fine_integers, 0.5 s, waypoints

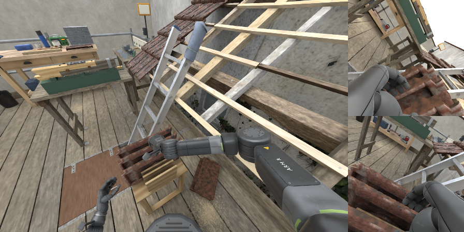R 464 123 804, 10 23 -97, 85 48 21, 50, tips 15 14 124, 21 79 126, 4 79 126, -12 80 122, -27 82 109. L 334 343 655, 75 -64 16, -65 -76 6, 46, tips 15 -16 125, 21 -78 125, 4 -78 125, -12 -79 122, -27 -80 109. Base. Head 0 40. Camera 89 5 1400, 74 0 -67, 0 -100 0
46411,12330,80423,-15383,-26860,-3912,4979,1517,1430,12426,2082,7890,12563,358,7928,12552,-1232,7952,12178,-2729,8173,10935,33424,34291,65487,16431,-5462,18981,4632,1458,-1634,12460,2097,-7756,12530,387,-7776,12524,-1239,-7863,12168,-2716,-7990,10904,0,0,0,-4,6990

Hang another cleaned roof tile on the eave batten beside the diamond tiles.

46408,12133,68593,-15384,-26859,-3916,4984,1514,1502,12411,2078,7902,12563,362,7856,12548,-1228,7998,12178,-2792,8195,10924,33422,34285,65494,16428,-5458,18982,4638,1469,-1603,12463,2094,-7692,12541,390,-7794,12529,-1241,-7871,12165,-2709,-8066,10909,5,2,1,0,6989
